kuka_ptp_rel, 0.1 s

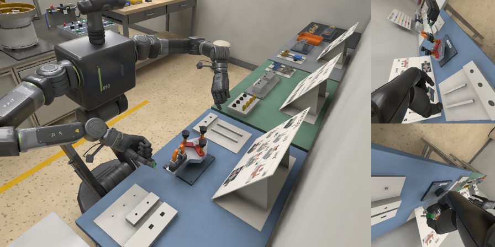R joints 91 71 -104 137 30 -35 -53, 457 -176 965, 98 5 -21, -17 80 -57, 2, tips 15 35 124, 16 60 125, 7 45 62, -10 42 56, -22 42 51. L joints 74 68 -59 111 92 -62 -43, 489 262 1005, 41 11 -91, -26 97 0, 29, tips 15 -16 125, 15 -77 125, 7 -43 74, -10 -40 66, -22 -39 59. Torso joints 268. Base. Camera 847 -593 1613, -42 66 -63, 81 58 7

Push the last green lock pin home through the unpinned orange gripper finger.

R: PTP_REL {A1 -2.52, A2 -0.51, A3 0.06, A4 0.96, A5 -6.98, A6 -0.55, A7 -0.81}
R: GRIP(0.0)
L: GRIP(29.6)
